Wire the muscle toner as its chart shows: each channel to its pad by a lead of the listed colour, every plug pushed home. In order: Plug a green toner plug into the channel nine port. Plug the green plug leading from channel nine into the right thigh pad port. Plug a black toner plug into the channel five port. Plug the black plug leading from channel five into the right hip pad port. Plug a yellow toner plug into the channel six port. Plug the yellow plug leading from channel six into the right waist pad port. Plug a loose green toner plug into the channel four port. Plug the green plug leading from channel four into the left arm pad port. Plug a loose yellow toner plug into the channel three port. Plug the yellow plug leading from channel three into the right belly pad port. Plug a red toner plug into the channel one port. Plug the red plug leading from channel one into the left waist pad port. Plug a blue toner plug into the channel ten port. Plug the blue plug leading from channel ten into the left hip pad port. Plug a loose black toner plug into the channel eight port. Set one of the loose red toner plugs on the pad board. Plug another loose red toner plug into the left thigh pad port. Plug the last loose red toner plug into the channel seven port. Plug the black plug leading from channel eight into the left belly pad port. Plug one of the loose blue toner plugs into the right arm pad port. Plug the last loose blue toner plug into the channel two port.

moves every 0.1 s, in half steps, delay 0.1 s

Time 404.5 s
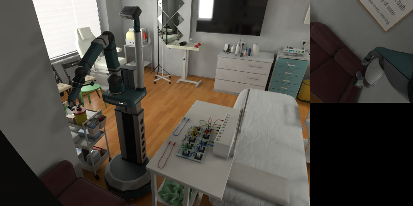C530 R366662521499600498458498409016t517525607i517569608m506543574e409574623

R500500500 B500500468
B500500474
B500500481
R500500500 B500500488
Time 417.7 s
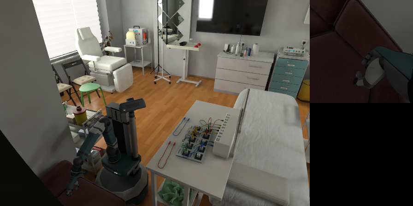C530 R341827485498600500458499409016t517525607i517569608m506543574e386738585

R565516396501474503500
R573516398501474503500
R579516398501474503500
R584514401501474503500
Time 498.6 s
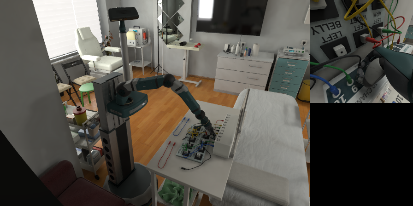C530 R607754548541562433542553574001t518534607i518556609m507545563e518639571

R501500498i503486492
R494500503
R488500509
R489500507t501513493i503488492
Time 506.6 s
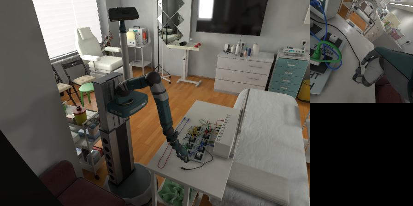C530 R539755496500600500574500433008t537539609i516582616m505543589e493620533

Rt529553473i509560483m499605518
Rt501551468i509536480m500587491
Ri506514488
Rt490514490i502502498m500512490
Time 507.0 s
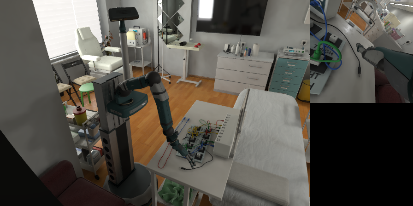C530 R539755496500600500574500433029t563600576i526642599m504646609e493620533

Rt497498503i496485514m500494505
Rt497483511i490454528m499450519
Rt488469513i492425525m500408499
Rt476459506i496426510m502414464
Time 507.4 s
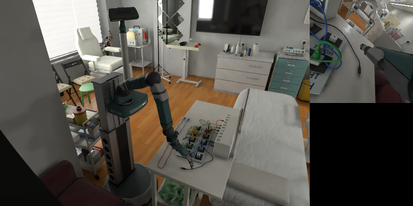C530 R539755496500600500574500433000t553587586i517597626m503593624e493620533

Rt470458497i500454499m503451451
Rt477471493
hold
Rt496497498i500498499m500499496
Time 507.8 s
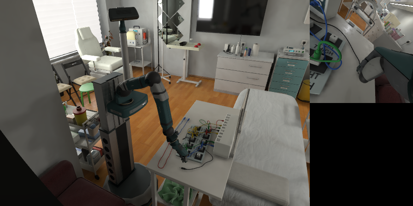C530 R539755496500600500574500433000t523546582i517551625m506544576e493620533

R500504500t498498499i500496499
R500518500
R500532500
R500540500i500499500
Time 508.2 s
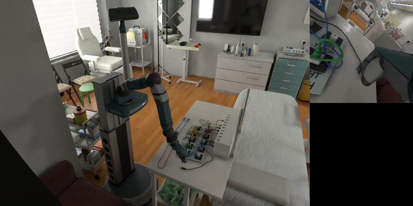C530 R539758496500600500574500433000t522544581i517548625m506543574e494623532

R500536496
R499522478500502500500
R500508461500506500500
R499502453500508500500
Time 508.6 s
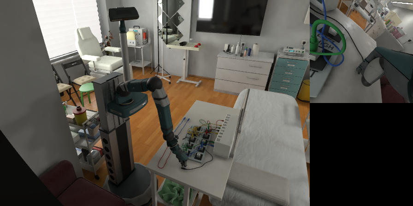C530 R539763492500600500573500431000t521544581i517546624m506543574e494628529

R502500453500506500500
R505500452500506500500i500503501
R509500452498506499500
R514500452
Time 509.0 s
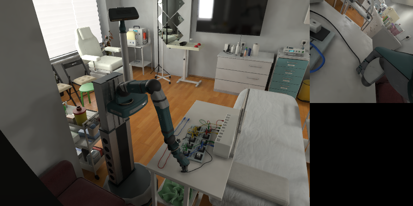C530 R541763482500600500569500428000t521544581i518547624m506543574e493630526

R515496458500502500500
R510480471500502500500i499503501
R504464486i499502500
R498458499i499500500
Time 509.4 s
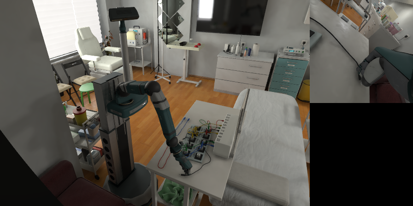C530 R543759475500600500568500427000t521544581i517548625m506543574e491630525

R498464503
R501480503i500499500
hold
hold
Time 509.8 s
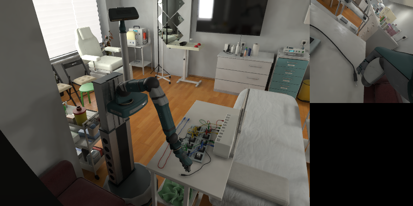C530 R543755476500600500568500427000t521544581i517548624m506543574e490626526

hold
Rt499500504i499505502
Rt498496522i498519504
Rt496476540i497539503
Rt495452537i499548499
Rt496450519
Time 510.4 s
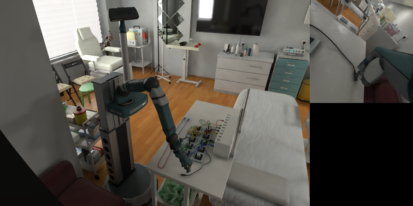C530 R543755476500600500568500427012t518532614i515574629m506543574e490626526

Rt499471503
Rt500487498i500510497
Rt500494498
hold
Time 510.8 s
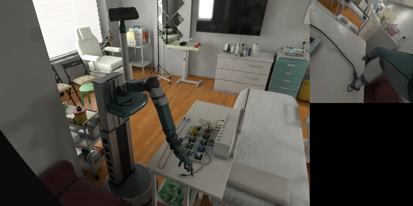C530 R543755476500600500568500427067t516491624i515603624m506543574e490626526

hold
hold
hold
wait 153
R489506498505516491500t500513502i500494502
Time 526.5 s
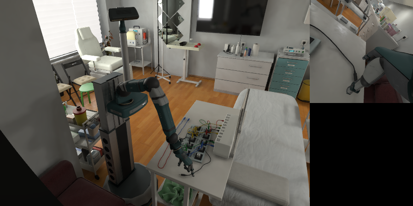C530 R543755476500600500568500427071t515488623i515605624m506543574e490626526

R478514499510534478500t500517499i500488501
R467520497514548469500t500516495i500488501
R461524496518556462500t500513489i500489496
R463524497518554462500t500511485i500489488
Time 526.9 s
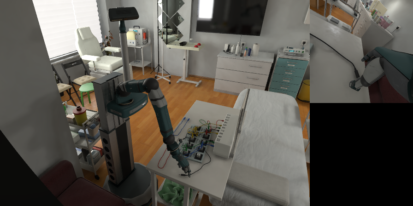C530 R538758476518598506546497411046t516506620i515592625m506543574e488628523

R467522497516548465500t501512488i501488483
R474516497512538472500t501513493i501490487
R482512499509526480500i501490494
R489506498504514489500t501510499i501490498
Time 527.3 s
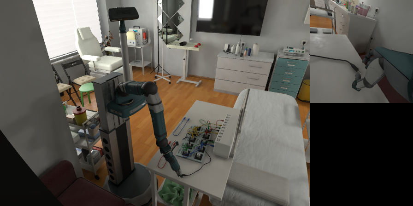C530 R533761475543590506515500401023t517522607i516576608m506543574e487632520

Rt500503500i500496499
Rt499498499i500499499m500500499
Rt500496500i501496500m501500500
Rt501500500
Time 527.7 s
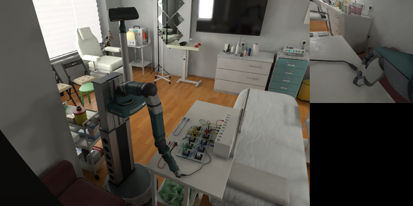C530 R532762475546589505511500401016t517525606i517570607m506543574e487632520

Rt501503500i501496500m500500501
Rt500504500i500497500
Rt500504500
Rt500500499
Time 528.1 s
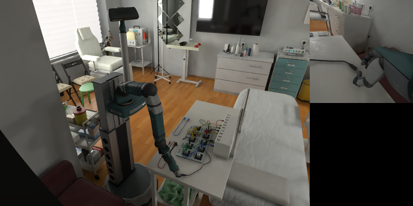C530 R532762475546589505511500401011t517528606i518565607m506543574e487632520

Rt500501500
Rt500499500i500499500
Rt500501500i500500501
Ri500498500m500500499
Rt500501500i499500500m500501500
R502502501i500501500m500501500
R523508497500496500500i500501500m500500501
R545516494500494500500
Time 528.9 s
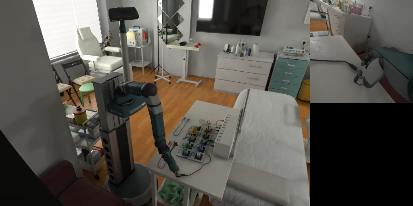C530 R533762475546589506512500401009t517530606i518564608m506544574e487633520

R540528495500494500500
R520534498t500504500i500495500
R505524499t500505500
Ri500495500
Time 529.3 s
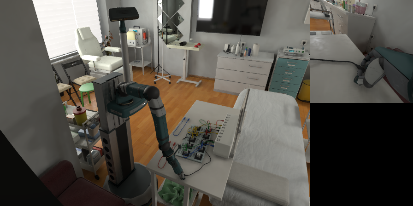C530 R540768474546589507515500401006t518531606i518562607m506543575e490639520

Ri501495500
Rt500497500i500500501
Rt500499499i500499499m500500499
Rt500502499i500498499m500500497
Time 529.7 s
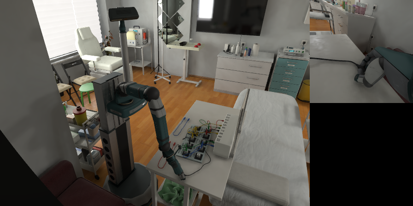C530 R540768474546589507515500401003t518532606i519559607m506543575e490640520

Rt500504499i500497499m500500497
R501504503m500500497
R501490505t500504499i501495499m500500497
R503476511502498501500t500504499m500500497
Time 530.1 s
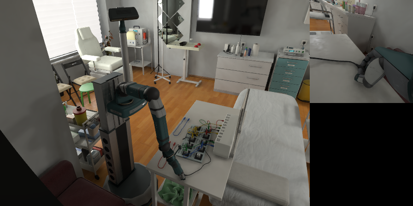C530 R540768474546589507515500401001t518534605i518558607m506544571e490639520

R510482522500496500500m500500497
R515498534500494500500t500502500i500498500m500500497
R512516528500494500500m500500497
R507524511t500501500i500499500
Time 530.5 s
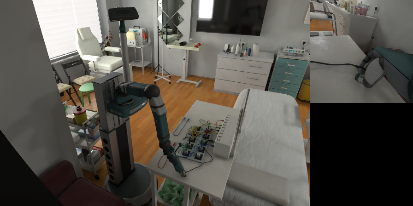C530 R542766479545589509518500402001t518534606i519557608m506544567e492637522

R502518501m500500501
Rt500499500i500501500
R500508500497490512500
R502506501495476525500
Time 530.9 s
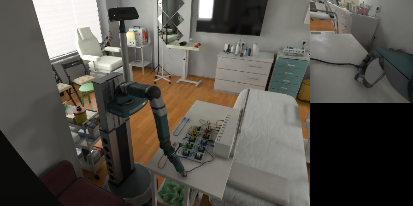C530 R542768480545589509520500402001t519534605i519557607m506544567e492638522

R502504501490464533500
R502504501485454538500
R502504501482450538500i500501501
R502504501480448535500
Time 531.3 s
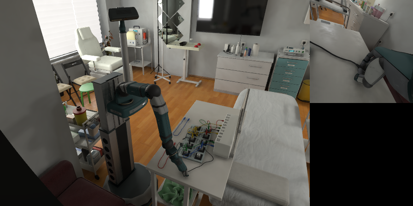C530 R542768480519598509546499411002t519533605i519558607m506544567e493636523

R503504502478448531500
R503504502474446529500t498500500
R503504502471446527500
R501504503470448524500t499500500
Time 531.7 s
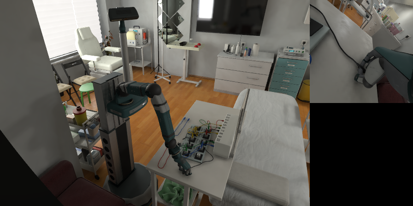C530 R541768479496600493576499436002t518533606i519558607m506544567e494635525

R501506503466450522500
R501506503463450520500
R500506504458450517500
R500506504455454513500i500500502
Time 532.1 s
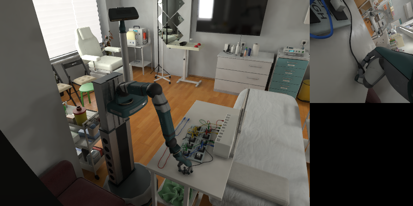C530 R542767478489593465595499468003t517533606i519558607m506544567e495636526

R498508503455460511500
R496508502458468508500t500498500i499503502
R497508501474480506500t501497500
R497508501489492503500t501500500i499501501m500500507
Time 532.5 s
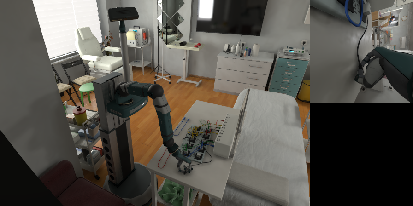C530 R542766478497577436600499494004t517532606i518559607m506544567e497639527

Rt500504500i500498500m500500505
Rt501505499i501496499m500501500
Rt501505499m500500497
R498506499i501495498m500500497
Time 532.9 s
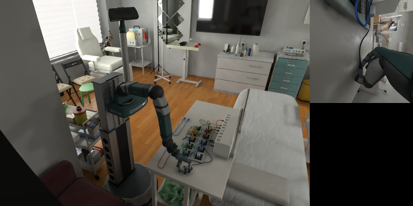C530 R542766478498575434600499496002t517533606i519558607m506544570e497640527

R498492499t501505498m500500497
R498476499m500500497
R498462499m500500497
R497458501t500502499i500498500m500500497
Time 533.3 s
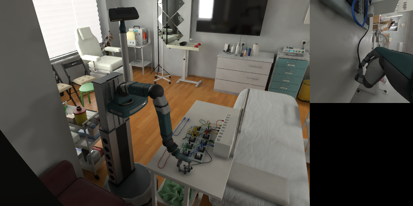C530 R542763478497576435600500496001t518534606i519558607m507544567e496635527

R500472500m500501498
Rm500501500
Rm500500502
hold
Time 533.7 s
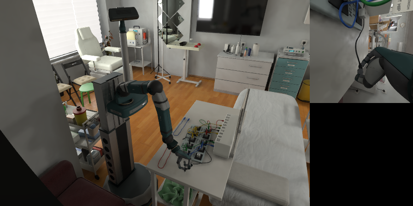C530 R542759478497576434600500496002t518534606i518558608m507545565e495632528

hold
hold
hold
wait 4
R501474503i500497499
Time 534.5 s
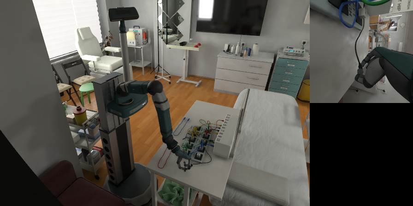C530 R542759478497575434600500496002t518534606i518558608m507544566e495632528

R499448506t501505498i501495498m500500499
R498434511500498500500i501495497m500500498
R503430511t500506497i501494497
R512422511500496500500t500507497m500501498
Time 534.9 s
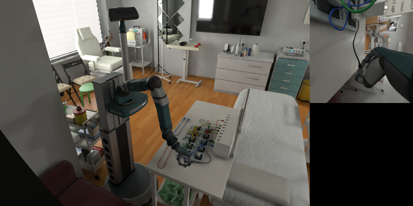C530 R542748479498575434600500497001t518534606i519557607m507544565e492621532

R520416514500496500500
R534412517500494500500t501506497
R546412520500492500500m500500499
R554412522500490500500
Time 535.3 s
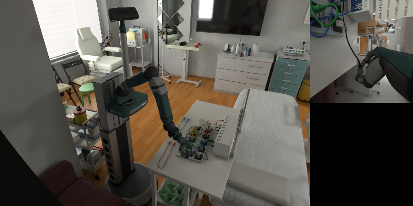C530 R548730483501575434600499501002t518534606i518557608m507545563e488607540

R558412524500490500500
R558412527500490500500
R557412529500490500500
R556412530500490500500
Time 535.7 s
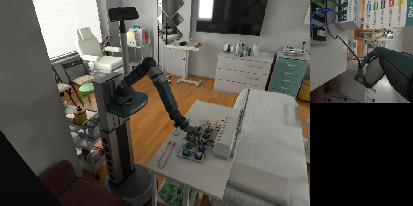C530 R560711488506575434600499508002t518534606i518557607m507545563e484598549

R554412531500490500500
R549412531500490500500
R542414527500492500500
R538416527500492500500
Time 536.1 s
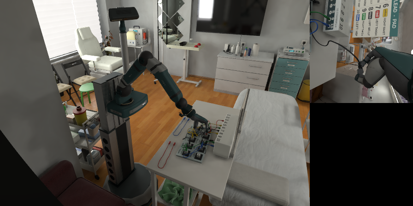C530 R571692494511575435599499516002t518534606i518557607m507545563e480591557

R533418523500494500500
R526418522500494500500
R521420519
R516422516501496498500
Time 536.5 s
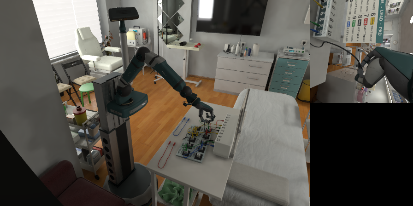C530 R577674499514575435598500520002t518534606i518557607m507545563e476587562

R515424513
R512428511500498500500
R510428510500498500500
R507428511500498500500
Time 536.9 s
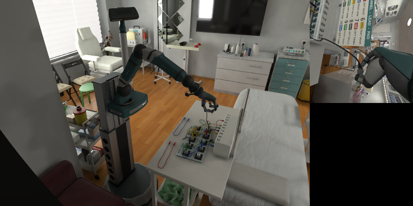C530 R580658501515575436597499522002t518534606i518557607m507545563e472584565

R507428511500498500500
R506430510
R508428509500498500500
R508428509500498500500
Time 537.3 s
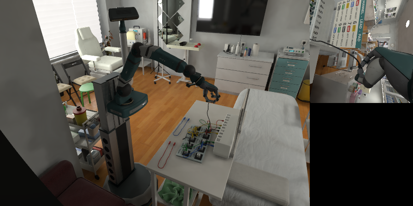C530 R582643504516575436597499524002t518534606i518557607m507545563e469582567

R508428509500498500500
R506428510500498500500
R506430510500498500500
R507430508
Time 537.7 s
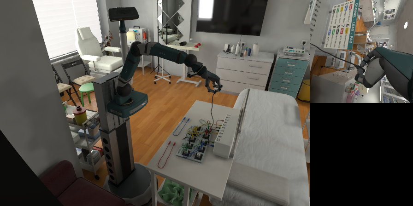C530 R583627506517575436597499525001t518534606i519557607m507545563e468582568

R507434508500498500500
R507442508
R505450507500498500500
R504460505
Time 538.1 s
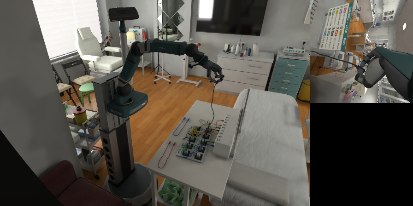C530 R585614508518575437596499527001t518534606i519557607m507545563e469582568

R502470504
R502482501
R500494500
hold
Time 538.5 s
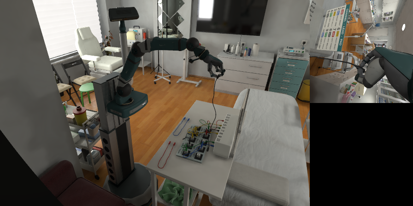C530 R585608508518575437596499527001t518534606i519557607m507545563e470583568

hold
hold
hold
hold
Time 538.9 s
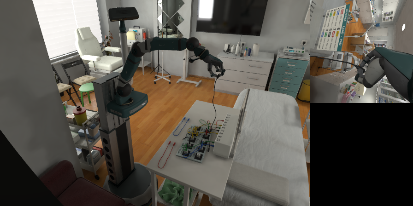C530 R585609508518575437596499527001t518534606i519557607m507545563e469583568

hold
hold
hold
hold
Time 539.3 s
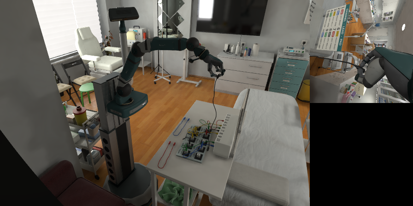C530 R585609508518575437596499527001t518534606i519557607m507545563e469583568

hold
hold
hold
hold
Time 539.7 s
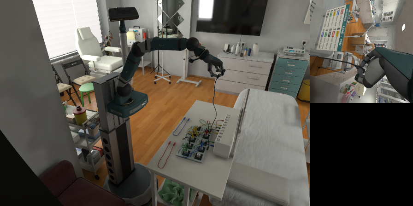C530 R585609508518575437596499527001t518534606i519557607m507545563e469583568

hold
hold
hold
hold
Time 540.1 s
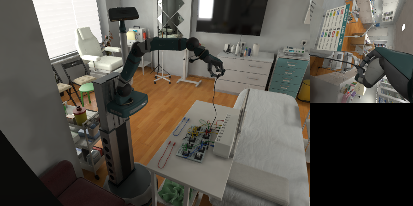C530 R585609508518575437596499527001t518534606i519557607m507545563e469583568

hold
hold
hold
hold
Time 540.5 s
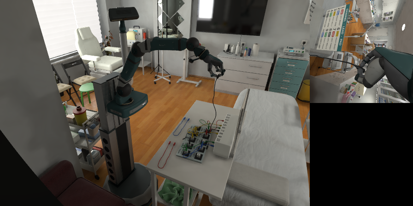C530 R585609508518575437596499527001t518534606i519557607m507545563e469583568

hold
hold
hold
hold
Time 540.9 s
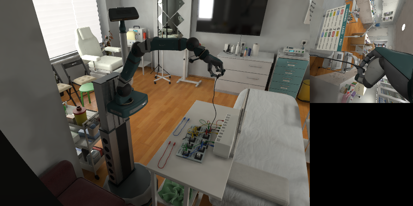C530 R585609508518575437596499527001t518534606i519557607m507545563e469583568

Rt500507496i501495498
hold
hold
hold
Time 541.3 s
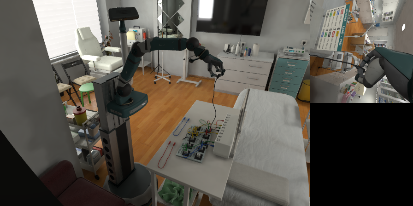C530 R585609508518575437596499527001t518535606i519557608m507545563e469583568

hold
hold
hold
hold
